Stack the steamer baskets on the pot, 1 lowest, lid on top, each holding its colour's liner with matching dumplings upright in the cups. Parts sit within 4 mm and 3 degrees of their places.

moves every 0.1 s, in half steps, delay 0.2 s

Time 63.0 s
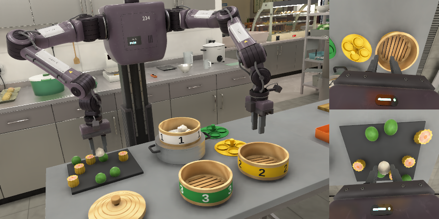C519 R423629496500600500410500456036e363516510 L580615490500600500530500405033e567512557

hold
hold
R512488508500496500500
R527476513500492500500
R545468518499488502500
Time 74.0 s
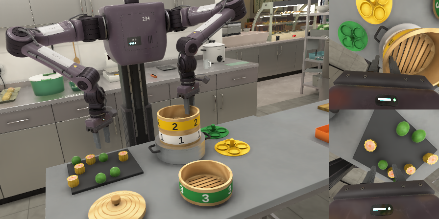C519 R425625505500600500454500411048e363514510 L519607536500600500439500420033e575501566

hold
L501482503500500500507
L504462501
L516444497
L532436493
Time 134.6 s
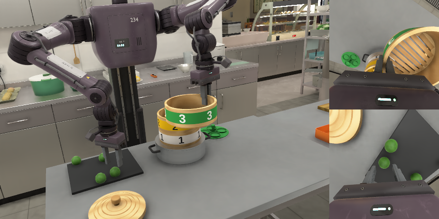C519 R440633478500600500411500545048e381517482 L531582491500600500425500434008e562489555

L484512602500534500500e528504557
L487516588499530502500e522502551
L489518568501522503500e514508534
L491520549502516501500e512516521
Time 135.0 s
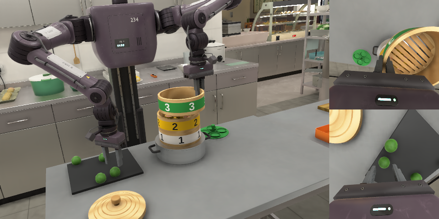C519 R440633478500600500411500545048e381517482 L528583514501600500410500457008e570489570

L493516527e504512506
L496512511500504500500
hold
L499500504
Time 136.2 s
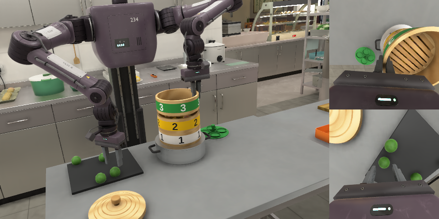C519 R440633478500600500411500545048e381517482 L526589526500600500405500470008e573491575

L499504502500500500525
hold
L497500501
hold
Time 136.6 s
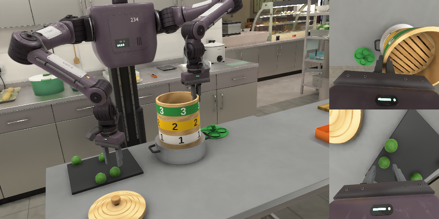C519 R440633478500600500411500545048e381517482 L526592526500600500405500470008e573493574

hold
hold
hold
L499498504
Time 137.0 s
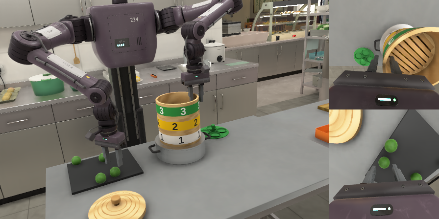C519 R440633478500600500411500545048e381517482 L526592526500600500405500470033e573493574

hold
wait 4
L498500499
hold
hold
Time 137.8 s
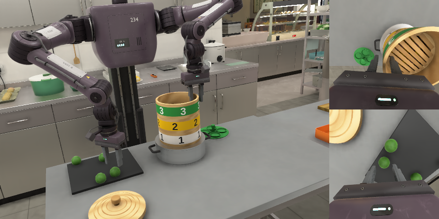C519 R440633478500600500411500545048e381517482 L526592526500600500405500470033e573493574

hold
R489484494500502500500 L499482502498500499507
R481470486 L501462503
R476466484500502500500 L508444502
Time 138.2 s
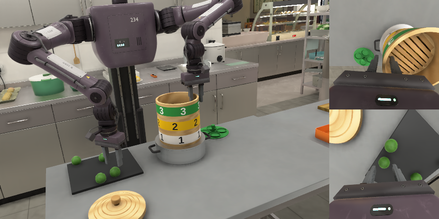C519 R439633478500600500411500545048e381517482 L526592526500600500405500470033e573493574

R474468483 L518434504
R481478488500502500500 L544442501e504482539
R488488492 L570462499e504482545
L584498500
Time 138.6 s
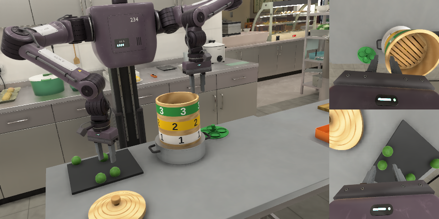C519 R434626474501600500412500547048e375513483 L529579526500600499405500470033e574490579

L586530500500502500500
L577554502
L565568502
L550578501
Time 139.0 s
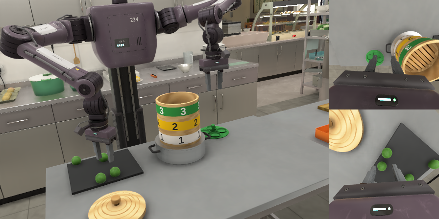C519 R434625473500600500412500547048e373512483 L549583525499600500404499471040e576492590

L538584500e504538482
L527588500e505550485
L518588502e502550480
L512584502e498540472
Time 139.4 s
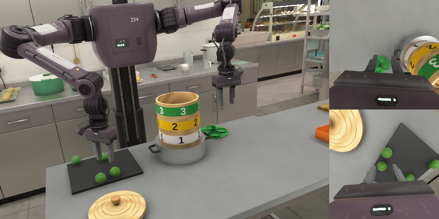C519 R434625473500600500412500547048e373512483 L558600525499600500404500471040e577498590

L506574500e498536472
L502560501e496538480
L499544502e497530484
L499526502
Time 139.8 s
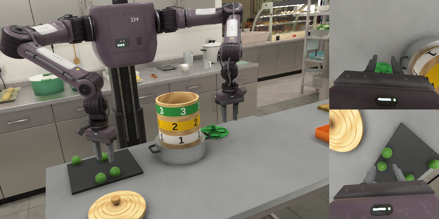C519 R434625473500600500412500547048e373512483 L561618525500600500404500471040e577507586

L497512501
L497504503500502500500
hold
hold
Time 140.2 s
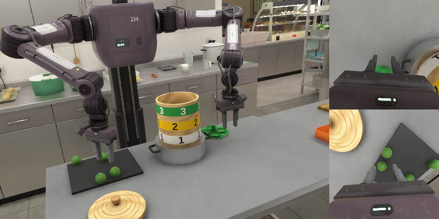C519 R434625473500600500412500547048e374512483 L561624525500600500404500471040e577512584

hold
hold
R497500501
R496500501
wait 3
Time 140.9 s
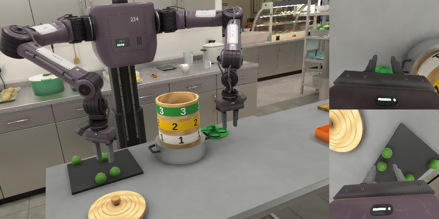C519 R433625473500600500412500547048e373512483 L561624525500600500404500471040e577511584

B498497504
B492491517
B484482535
B477474551
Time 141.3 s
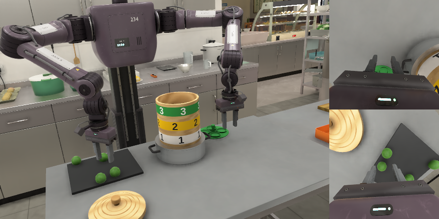C519 R434625473500600501411500545048e373512483 L561624527499600500405499469040e575511588

L492494506 B474470559
B474469560
B476472554
B481478543
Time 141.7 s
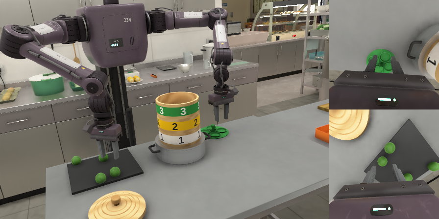C519 R438625479500600500404500530048e377512477 L553623554500600499411500454040e558511615

B488487527
hold
hold
hold
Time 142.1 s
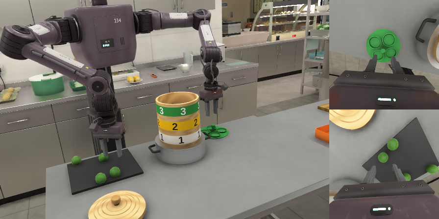C519 R439625481500600500402500521048e380512474 L548623566500600500416500446040e547512627

hold
hold
hold
hold
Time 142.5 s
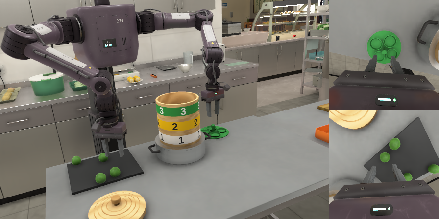C519 R441625481500600500402500521048e380512474 L549624566499600500416499446040e547512627

hold
hold
hold
R497512497 L497514501
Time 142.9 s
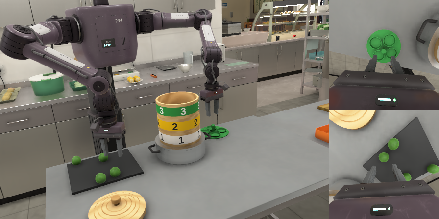C519 R440625481500600500402500521048e380512474 L549624566500600500416500446040e547512627

R496524494 L497528501
R497530491 L498534499
R497528489 L498534499
R496522492 L500524500
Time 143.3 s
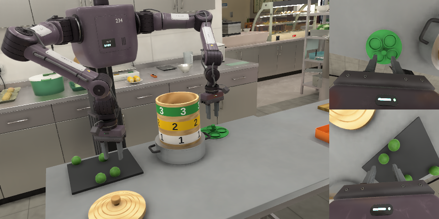C519 R440630479500600500402500521048e381514474 L549629566499600500416499446040e547514625

R499510497 L498512499
R497504501 L497504501
R497500501
hold
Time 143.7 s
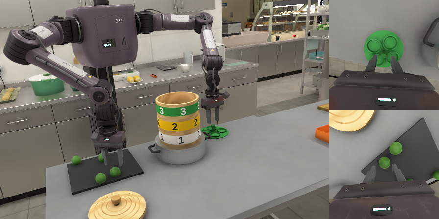C519 R440633478500600500402500521048e382516474 L549633565500600500416500446040e547516623

hold
L500512500
L500526500
L497530501
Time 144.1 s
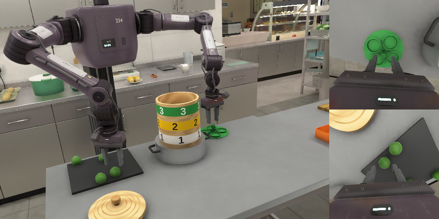C519 R440633478500600500402500521048e382516474 L549633565500600500416500446040e547516623

L497528501
L499526502
L499522502
L497512501
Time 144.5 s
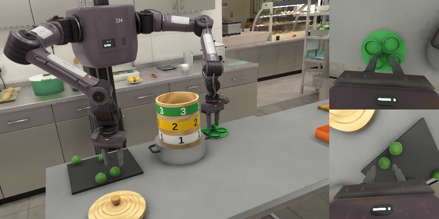C519 R440633478500600500402500521048e382516474 L549641565500600500416500446040e547520620

hold
hold
L499498502500500500460
hold
L497498501
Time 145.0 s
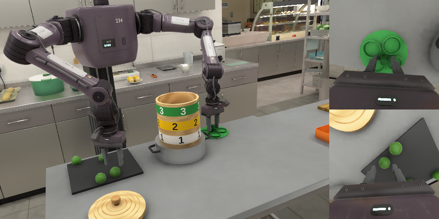C519 R440633478500600500402500521048e382516474 L549643565500600500416500446040e547521619

hold
hold
hold
L497496501
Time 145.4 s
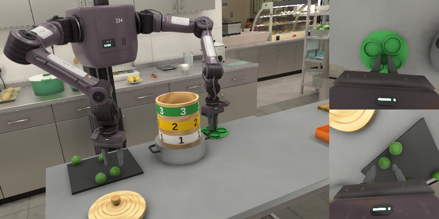C519 R440633478500600500402500521048e382516474 L549643565500600500416499446017e547521619

L497480501
L500460500
L498436499
L496418501e503460522
L496404499500502500500
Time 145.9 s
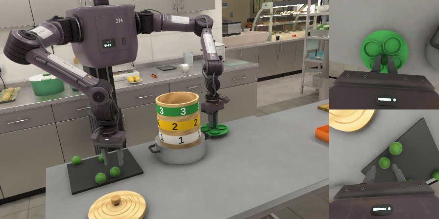C519 R440633478500600500402500521048e382516474 L549637565500600500416499446017e547519621

L495396496
L492394493
L490394493502502501500
L487394489503504499500
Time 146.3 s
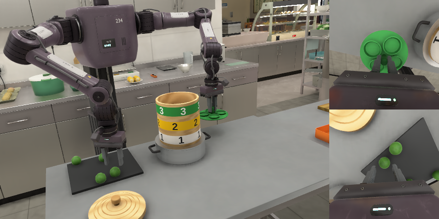C519 R440633478500600500402500521048e382516474 L548612564500600499415499447017e547508630

L483394486500504500500e497462495
L479396481500506500500e497446489
L474400475500508500500e495432477
L466406468502510501500e493430464
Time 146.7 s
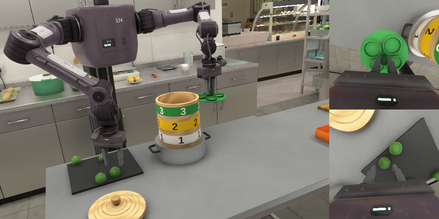C519 R440633478500600500402500521048e382516474 L545592562500600499414500449017e546502633

L456412459500512500500e488428452
L446430447500514500500e486434439
L437448436500518500500e482440425
L431474428500520500500e478450411
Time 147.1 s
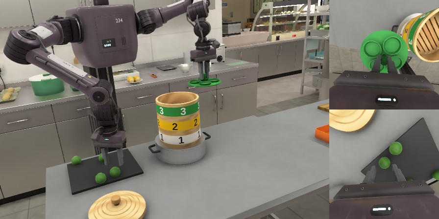C519 R440633478500600500402500521048e382516474 L537572554500600500410500457017e544487627

L428496424500520500500e478470405
L427510426499522502500e479488403
L428516429499522502500e475498406
L433518433498518499500e474504412
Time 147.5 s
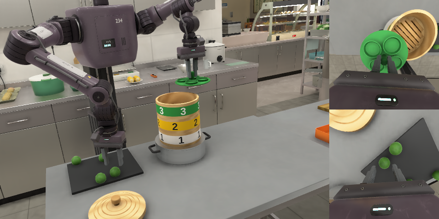C519 R440633478500600500402500521048e382516474 L522568537500600500404500471017e540476609

L440520443498516499500e472508422
L455520456497514501500
L469520471497510501500
L483516486
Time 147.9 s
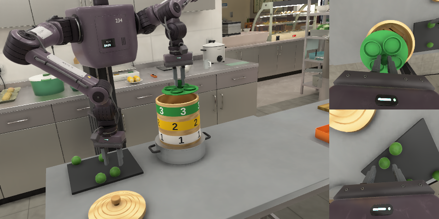C519 R440633478500600500402500521048e382516474 L508573523500600500401500485017e534476590

L494512498500502500500
hold
L501500503
hold
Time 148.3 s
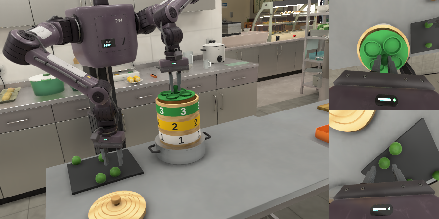C519 R439633478500600500402500521048e382516474 L505576519500600500401500488017e532478584

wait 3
L501498504
L500498506
hold
L501498504
hold
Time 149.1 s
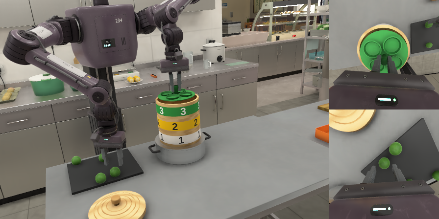C519 R439633478500600500402500521048e382516474 L505576520500600500401500488017e532478584

hold
L499514502
L501532503
L501548503
L501556503
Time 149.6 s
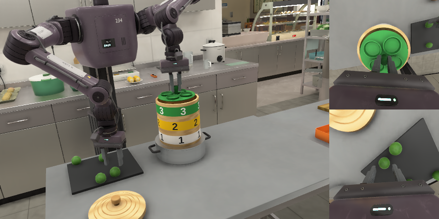C519 R439633478500600500402500521048e382516474 L505579520500600500401500488017e532480583

L499552502
L499538502
L499522504
L499510504500500500523
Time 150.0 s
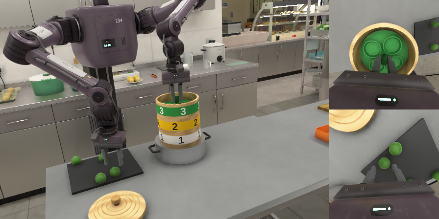C519 R440633478500600500402500521048e382516474 L505590519500600500401500488017e533487580

hold
hold
hold
hold
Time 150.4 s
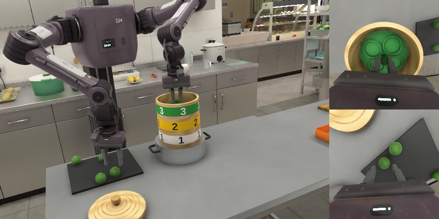C519 R439633478500600500402500521048e382516474 L505593519500600500401500488017e533487579

hold
hold
hold
R499512504
R499524504
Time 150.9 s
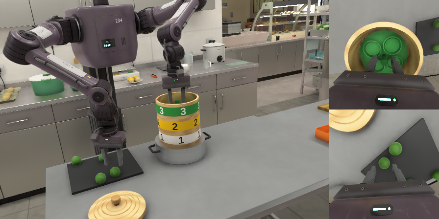C519 R439633478500600500402500521048e382516474 L505593519500600500401500488040e533487579

R499528502
R501528503
R499526502
R499522502
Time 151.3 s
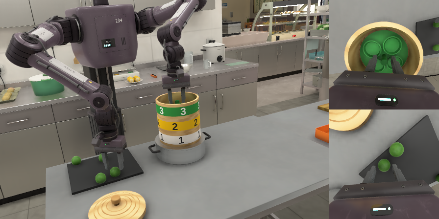C519 R439639478500600501402500521048e383519475 L505593519500600500401500488040e533487579

R499510502
hold
hold
R499498502500502500488
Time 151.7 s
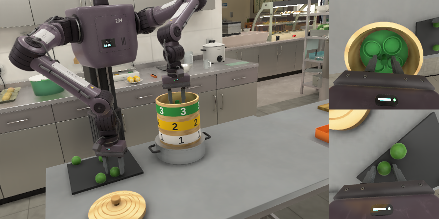C519 R439642478500600500402500521048e385522475 L505593519500600500401500488040e533487579

hold
hold
hold
hold
hold
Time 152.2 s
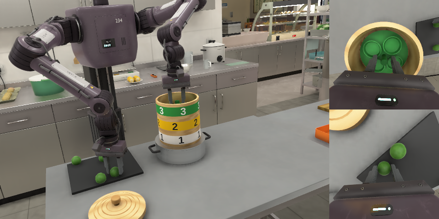C519 R439642478500600501402500522038e385522475 L505593519500600500401500488040e533487579

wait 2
R501492503
R501476503
R499458502
R499442502
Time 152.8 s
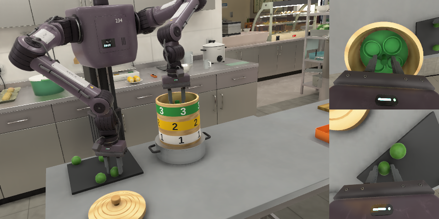C519 R439642478500600501402500522036e384521475 L505593519500600500401500488040e533487579

R501440504
R501450504
R501464503
R501478503
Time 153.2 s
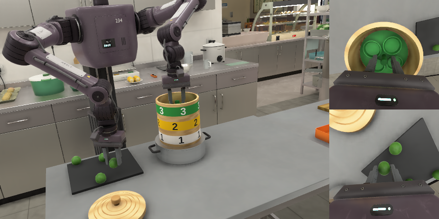C519 R440631478500600500402500522036e380516474 L505593519500600500401500488040e533487579

R501490503
hold
hold
R499498504
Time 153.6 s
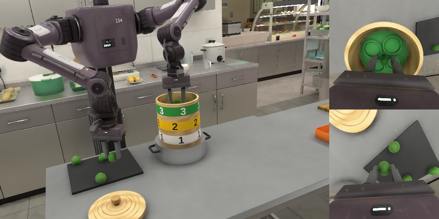C519 R440626478500600501402500522036e379514474 L505593519500600500401500488040e533487579

R499494504 L501496504
R499478502 L503482505
R501460503 L504464506
R503436505 L515446511498500499500e502468521
R506418508 L531438520e506462535
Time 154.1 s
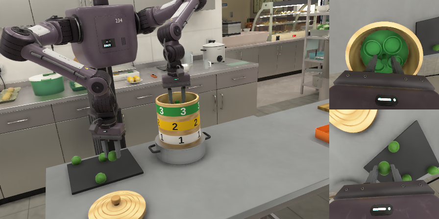C519 R440623478500600501402500522036e377512474 L506590520500600500401500488040e533485581

R511402512 L555444532
R517396518 L573456542
R528396524e518454502 L584474546
R539402529e539436504 L590490548
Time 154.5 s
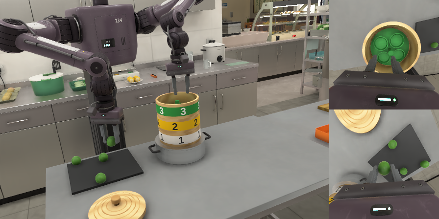C519 R441607479501600500402500522036e375505475 L513579523500600499401500488040e535479589

R550412539e556422509 L590502548
R560424549e569424516 L586510546
R571440554e582440518 L582522545e519530538
R577458560e591462518 L578536544e519538531
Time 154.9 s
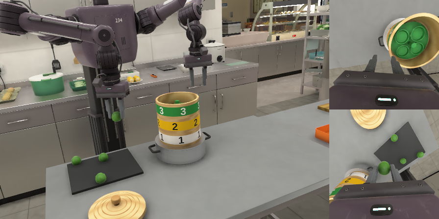C519 R450585485500600500402500522036e380492476 L532576533500600500401500488040e540478603

R582476564 L573552540e518544523
R584486565 L562564535e517552514
R584490565e599480540 L550576528e517562505
R584490565e596478547 L538582520e512558495
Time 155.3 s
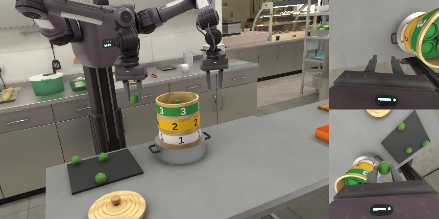C519 R467576498500600500402500522036e399482480 L550584542500600499401500488040e544486611

R582492564 L526588517e508558488
R582496566 L519590512e505558483
R580508563 L510586507e502552480
R579520561 L503576503e500542475
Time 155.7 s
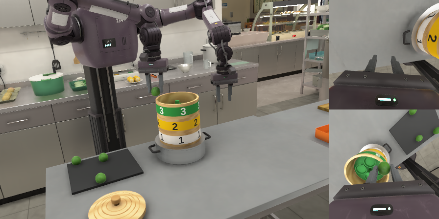C519 R487574513500600500402500522036e420479489 L560603547499600500401499488040e547499612

R567536553 L501560503
R550546541 L498544499
R528550524 L496528501
R512544510 L496512501
